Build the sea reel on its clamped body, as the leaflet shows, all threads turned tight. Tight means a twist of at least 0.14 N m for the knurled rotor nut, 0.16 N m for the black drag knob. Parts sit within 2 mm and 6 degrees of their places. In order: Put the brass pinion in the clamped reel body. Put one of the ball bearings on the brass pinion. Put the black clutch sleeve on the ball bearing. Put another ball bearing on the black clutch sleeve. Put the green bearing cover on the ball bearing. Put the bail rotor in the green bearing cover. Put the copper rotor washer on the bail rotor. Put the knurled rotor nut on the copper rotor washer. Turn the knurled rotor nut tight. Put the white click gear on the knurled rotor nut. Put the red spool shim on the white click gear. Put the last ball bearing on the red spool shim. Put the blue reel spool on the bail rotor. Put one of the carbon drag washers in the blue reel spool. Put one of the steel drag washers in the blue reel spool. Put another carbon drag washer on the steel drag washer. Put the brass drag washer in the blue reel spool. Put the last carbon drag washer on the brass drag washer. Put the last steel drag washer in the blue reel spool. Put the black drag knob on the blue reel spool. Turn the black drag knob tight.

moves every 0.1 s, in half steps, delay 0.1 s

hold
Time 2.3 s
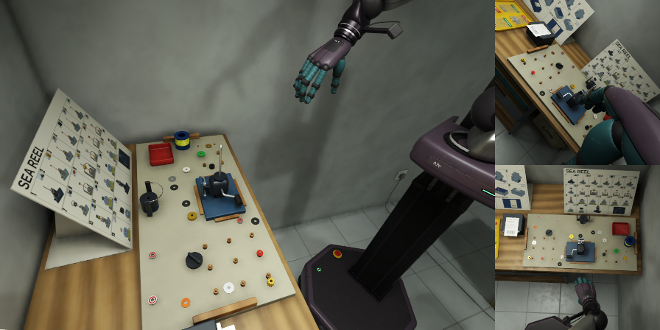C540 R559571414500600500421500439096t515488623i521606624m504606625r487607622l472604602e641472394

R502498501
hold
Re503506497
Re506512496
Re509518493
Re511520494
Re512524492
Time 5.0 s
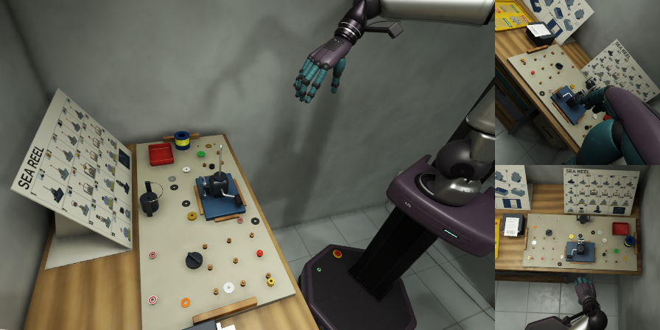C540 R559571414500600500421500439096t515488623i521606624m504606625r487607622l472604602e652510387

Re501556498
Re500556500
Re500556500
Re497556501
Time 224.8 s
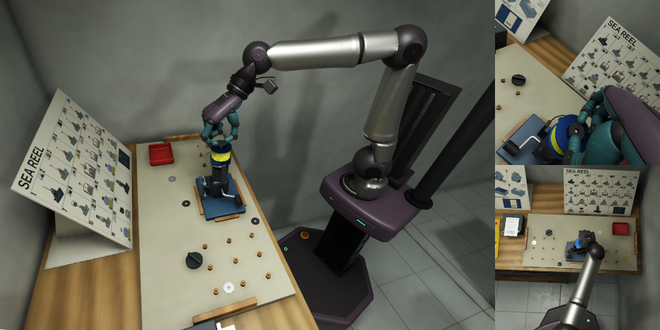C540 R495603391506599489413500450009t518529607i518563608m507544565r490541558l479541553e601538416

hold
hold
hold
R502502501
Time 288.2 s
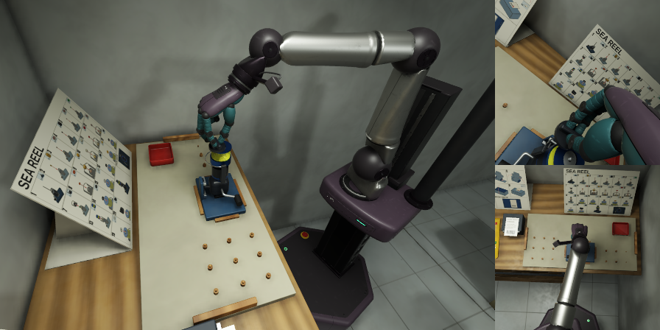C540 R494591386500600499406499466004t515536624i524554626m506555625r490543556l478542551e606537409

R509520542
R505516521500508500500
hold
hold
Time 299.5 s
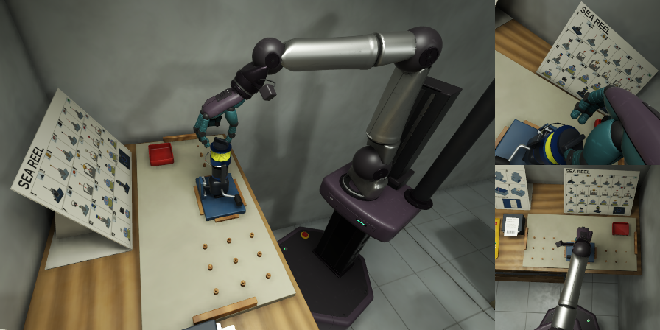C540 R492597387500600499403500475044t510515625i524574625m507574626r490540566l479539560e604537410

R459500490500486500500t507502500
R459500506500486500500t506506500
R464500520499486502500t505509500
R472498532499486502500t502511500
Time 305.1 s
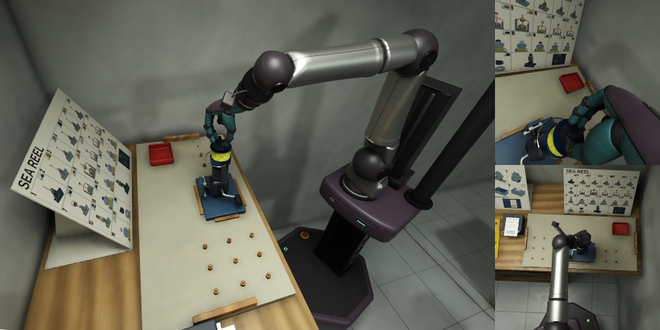C540 R494597390499600500419500559023t513527625i523564626m507566626r490540566l479539560e602538406

R502500505501514498500t508508498
R502500505501526498500t508508498m499493497
R502500505501534498500m499492497
R504500506500536500500t510509498
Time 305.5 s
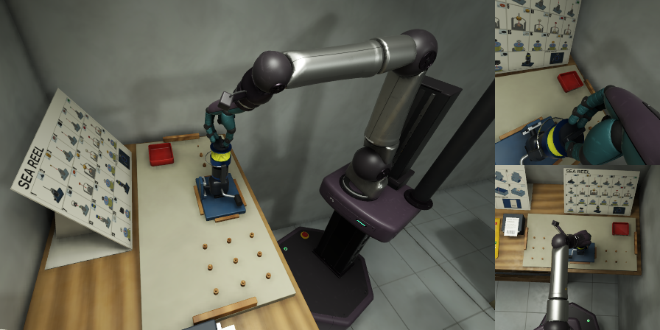C540 R494597390500600500424500564023t512527625i523564626m507566626r490540566l479539560e600538405

R504500506498530499500t511510498m498491497
Rm497490496
Rt514511498
Rt516512498m497489496
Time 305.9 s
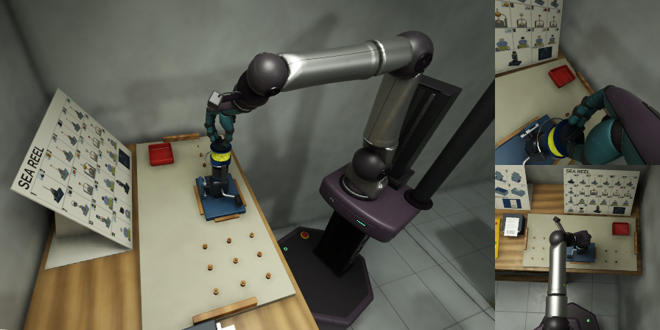C540 R494597390499600500432499574024t509527624i523564626m508567626r490540566l479539560e598539404

R501498503500500500500t517512498
Rt518513497m497488495
Rt519514497m497487495
Rt520514497
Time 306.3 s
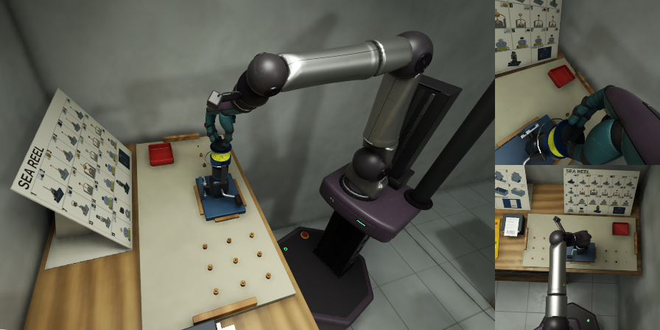C540 R494597390499600500432499573024t509527624i523564626m508567626r490540566l479539560e598539404

Rt521515496m497486494
R503498503500500500500t522510497i500505500m496492495
R504498501500488500500t523509496
R504498501500474500500t524509496m496493495
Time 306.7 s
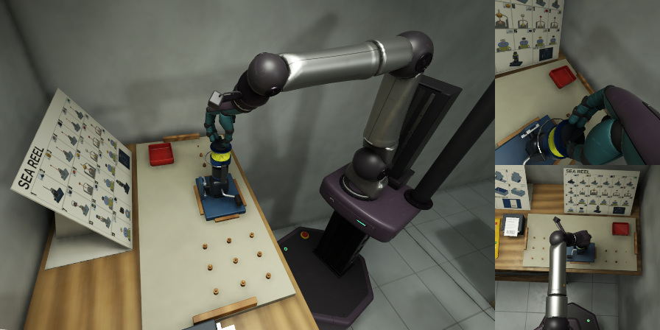C540 R494597390499600500429499571026t510527624i523568626m507567626r490540566l479539560e599539404

R504498501500466500500t525509496
R504490501500466500500t525503497i500506500m496499496
R504472501500476500500t525489498i500518500m495508498
R500448506500484500500t525474499i500529500m494528499
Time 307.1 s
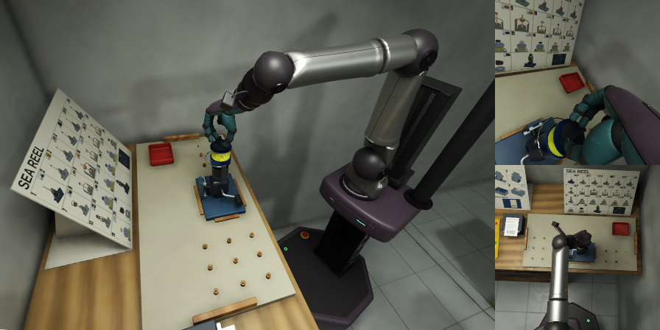C540 R495597391499600500418499557035t522522624i524575626m503570623r490540566l479539560e603538407

R493422519500484500500t518465497i500528499m494532500
R488416547500476500500t490471500m501527501
R484428575500466500500t484484500i500508499m505516501
R479448593500458500500t484495501i500504499
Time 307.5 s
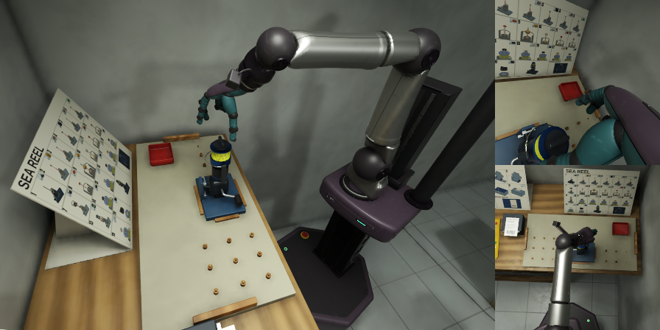C540 R493585395499600500412500547096t528488623i524604625m501603624r490540566l479539560e605537408

R476468600500454500500t487500500m505503501
R475480602500452500500
R475488604500452500500
R477492598500454500500
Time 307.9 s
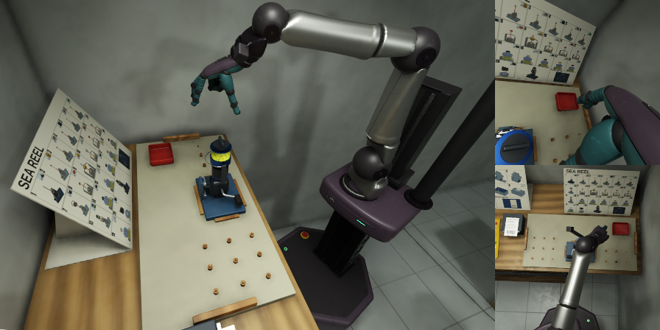C540 R489581408500600499404500526096t516488623i524606624m506607625r490540566l479539560e605537410

R480494585502462501500
R485496565501470503500
R491498539
R496498520499490502500
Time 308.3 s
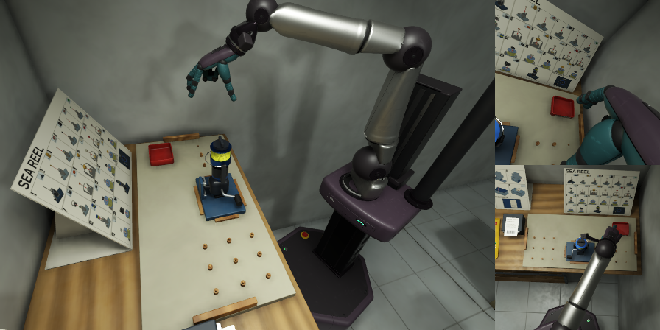C540 R486581421500600500400500507096t515488623i524606624m506606625r490540566l479539560e601538412

R499498508500496500500
hold
hold
R502500501
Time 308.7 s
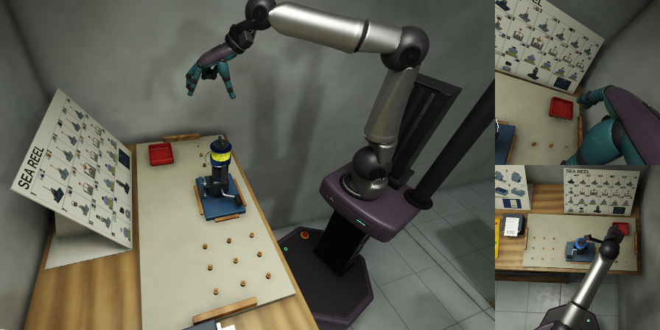C540 R486580422500600500400500504096t515488623i524606624m506606625r490540566l479539560e600538412

hold
hold
R503500499
hold
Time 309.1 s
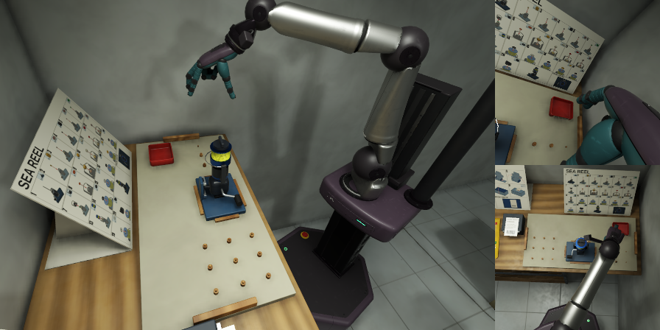C540 R486581422500600500400500504096t515488623i524606624m506606625r490540566l479539560e600538412

hold
hold
hold
hold
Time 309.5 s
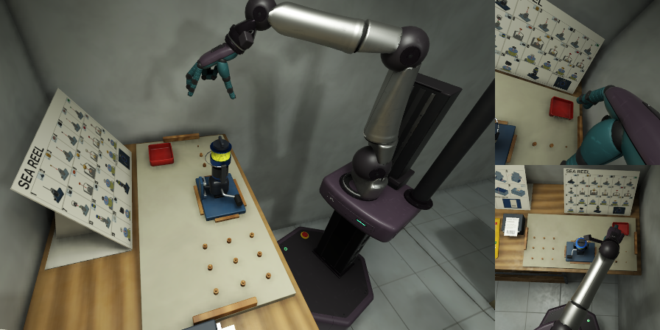C540 R486581422500600500400500504096t515488623i524606624m506606625r490540566l479539560e600538412

done
